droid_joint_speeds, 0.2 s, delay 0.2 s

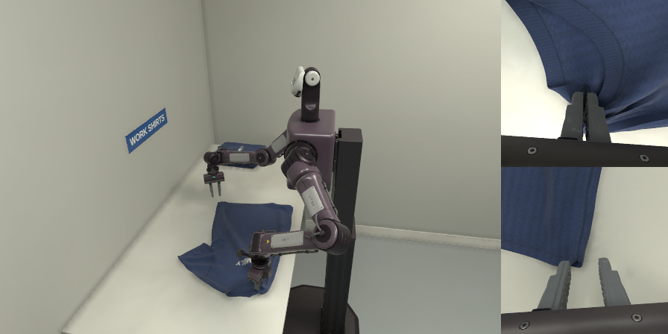R joints 41 3 29 42 -71 -97 -66, 570 -240 867, -12 23 -96, 91 42 -1, 30. L joints -59 57 14 124 -48 -38 70, 213 338 830, 10 -3 -99, -27 -96 0, 3. Torso joints 831. Base. Camera -23 1327 1909, 21 -86 -47, -97 -22 -4

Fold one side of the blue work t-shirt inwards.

[0.39, 0.17, -0.18, -0.78, 0.43, 0.12, -0.71, 0.73, 0.00, 0.00, 0.00, 0.00, 0.00, 0.00, 0.00, 1.00, 0.000, 0.000, 0.000, 0.00]
